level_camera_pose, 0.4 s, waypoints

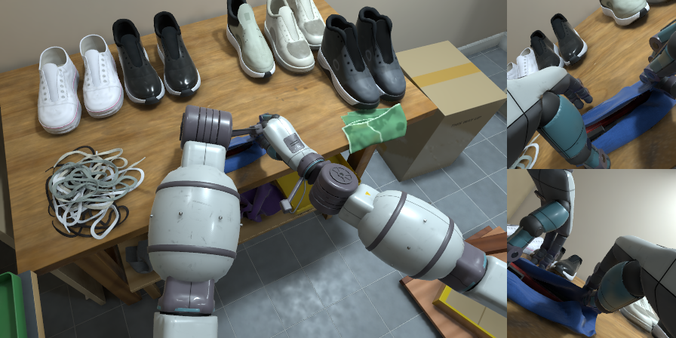R 22 672 557, -42 65 63, -36 -76 54, 0, tips 21 47 154, 30 64 155, 5 60 154. L -100 693 510, 0 100 -1, 36 -1 -93, 98, tips 21 1 153, 30 -117 154, 6 -117 155. Base. Camera 1495, 1 83 56, 100 -1 0
R506668389458565563464424554000t500500500i500500500m500500500 L475673378500600499536499407098t500500500i500500500m500500500 B500500500

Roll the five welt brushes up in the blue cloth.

Rt502519493i499487495m501495498 L475678378500600499536499407098
